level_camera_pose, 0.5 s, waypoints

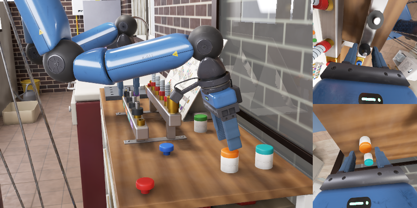R 157 284 774, 25 97 4, -18 0 98, 58. L -103 271 1229, 0 100 -1, -96 0 -29, 44. Base. Camera 1261, -1 25 97, 100 2 0
R539571443525597504482500598058 L474568557500600499404500471044 B500500500

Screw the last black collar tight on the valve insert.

R539571443525597504483500599058 L475568557500600499464500407004 B499499500
